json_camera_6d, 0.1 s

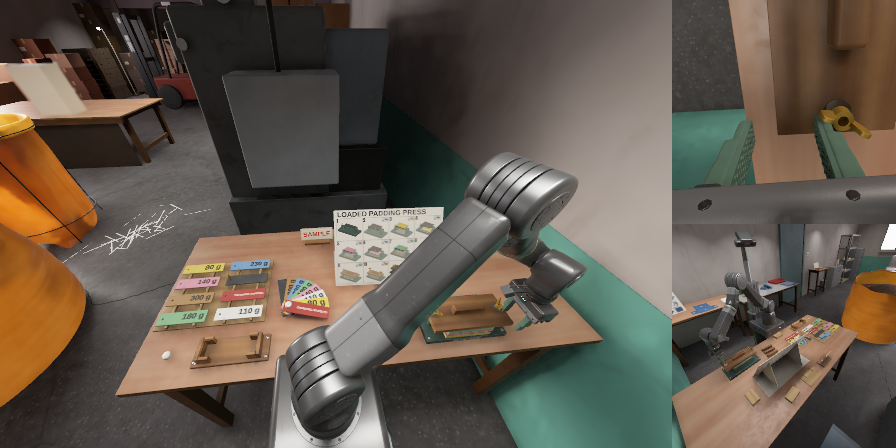R 535 283 679, 1 77 64, -13 -63 76, 48. Base. Camera 763, 0 -77 -64
{"arm": {"position": [0.535, 0.283, 0.679], "rotation": [-0.992, 0.088, -0.092, -0.127, -0.634, 0.763], "gripper": 0.048}, "base": [0.000, 0.000, 0.000]}

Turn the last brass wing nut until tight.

{"arm": {"position": [0.505, 0.279, 0.682], "rotation": [-0.992, 0.087, -0.096, -0.129, -0.631, 0.765], "gripper": 0.048}, "base": [0.000, 0.000, 0.000]}
